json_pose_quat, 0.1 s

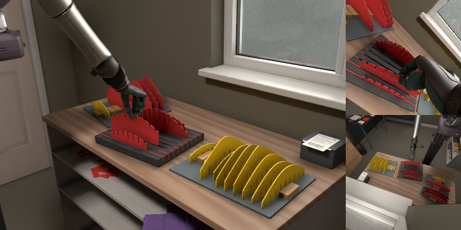R 418 -287 145, -2 0 -100, 99 15 -2, 0, tips 15 41 124, 23 54 125, 6 54 125, -10 43 56, -22 42 51. Base. Camera -291 -1329 632, 61 70 -37, 75 -67 -4
{"arm": {"position": [0.418, -0.287, 0.145], "rotation": [0.007, -0.652, -0.758, 0.006], "gripper": 0.000, "thumb": [0.015, 0.041, 0.124], "index": [0.023, 0.054, 0.125], "middle": [0.006, 0.054, 0.125], "ring": [-0.010, 0.043, 0.056], "little": [-0.022, 0.042, 0.051]}, "base": [0.000, 0.000, 0.000]}

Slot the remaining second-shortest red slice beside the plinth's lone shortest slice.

{"arm": {"position": [0.418, -0.287, 0.140], "rotation": [0.006, -0.652, -0.758, 0.007], "thumb": [0.016, 0.055, 0.119], "index": [0.022, 0.047, 0.123], "middle": [0.005, 0.048, 0.122], "ring": [-0.010, 0.044, 0.056]}}
